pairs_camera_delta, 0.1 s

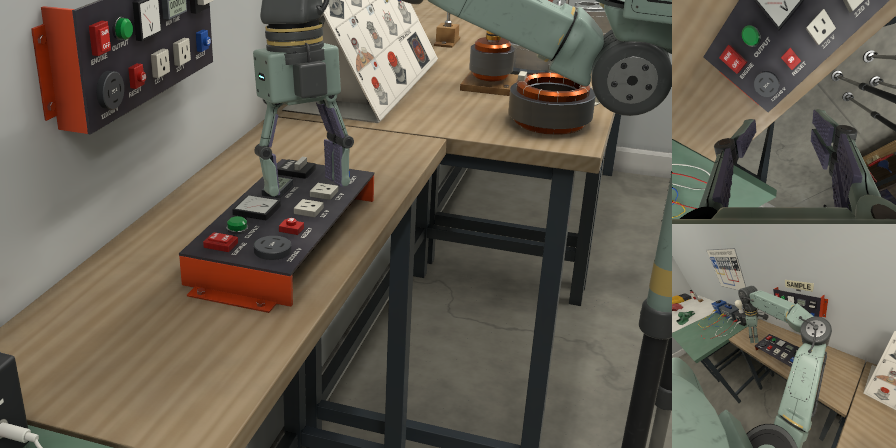R -37 -57 1063, 6 94 33, 90 -19 38, 70. Camera 578, 0 -89 -45

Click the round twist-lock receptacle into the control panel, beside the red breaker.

done
